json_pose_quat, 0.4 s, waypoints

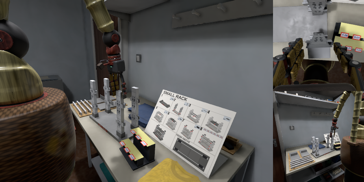R 448 9 287, 14 1 -99, 12 -99 1, 66. Base. Camera 108 -614 514, 56 78 -29, 81 -58 1
{"arm": {"position": [0.448, 0.009, 0.287], "rotation": [0.001, -0.996, -0.058, -0.069], "gripper": 0.066}, "base": [0.000, 0.000, 0.000]}

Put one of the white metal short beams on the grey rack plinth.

{"arm": {"position": [0.428, 0.032, 0.338], "rotation": [0.004, -0.993, -0.101, -0.063], "gripper": 0.026}, "base": [0.000, 0.000, -0.001]}
